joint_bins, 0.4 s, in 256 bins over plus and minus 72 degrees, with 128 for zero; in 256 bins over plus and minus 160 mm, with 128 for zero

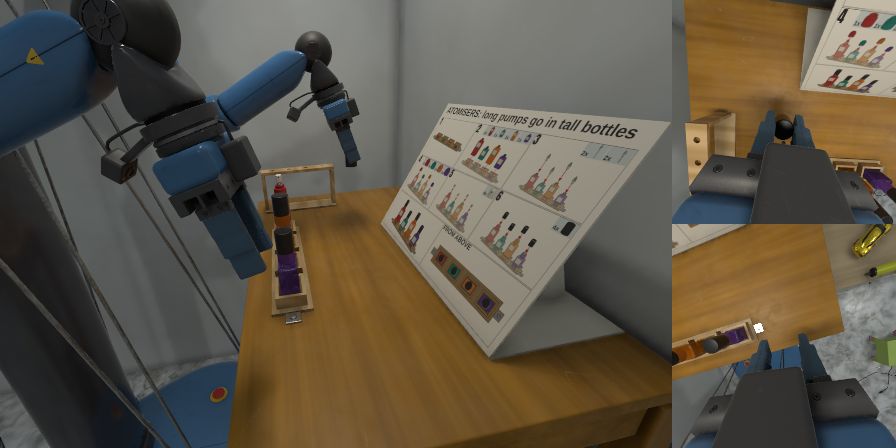R joints 7 -31 142 0 -93 0, 300 -243 153, 30 -4 -95, -12 -99 0, 41. L joints -8 3 115 -1 -100 3, 502 158 165, 32 -3 -95, -9 -100 0, 26. Torso joints 709. Base. Camera 342 -562 315, 14 91 -40, 98 -18 -5

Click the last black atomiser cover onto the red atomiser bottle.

128 128 128 128 128 128 110 115 110 161 126 113 134 2 128 128 128 128
